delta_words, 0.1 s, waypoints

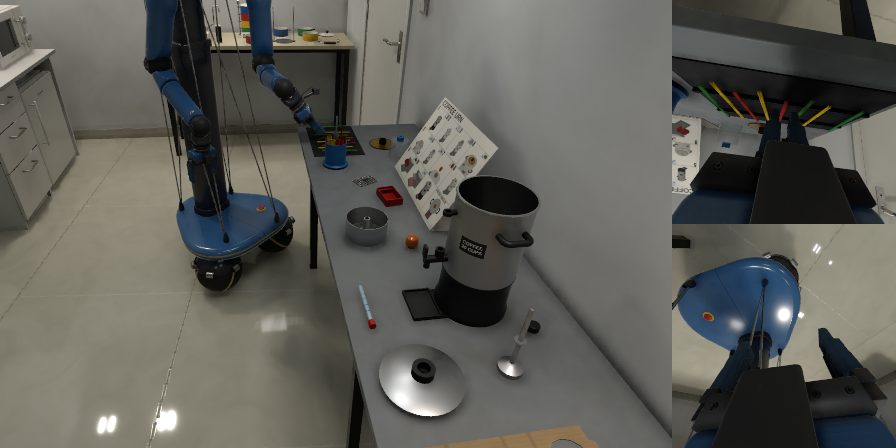R -511 884 1644, -11 99 11, -65 2 -76, 94. L -40 715 1737, 63 77 7, -12 0 99, 14. Base. Camera 1520, 2 56 83, 100 -3 0

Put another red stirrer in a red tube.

R right 0 L down 16 ccw 1 B500500500
